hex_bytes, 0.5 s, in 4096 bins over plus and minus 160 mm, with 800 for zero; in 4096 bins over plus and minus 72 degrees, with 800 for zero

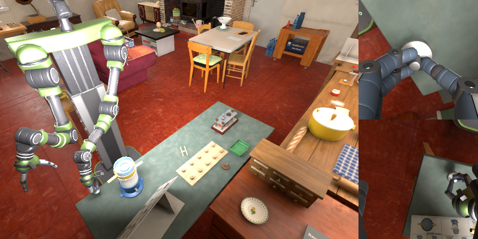R -719 809 512, 0 100 0, 44 0 90, 126, tips 0 -75 145, 12 74 147, -12 74 146. L -538 1039 568, 0 100 0, 24 0 -97, 3, tips 0 10 145, 12 -9 147, -12 -11 146. Base. Camera 1875, -2 66 75, 100 3 0

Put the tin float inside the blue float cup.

7FE8047FE80080080000F800800800800800800800800800A6581129A7FE80C73CFFF8007F08008008147FB80080D7FE800800800
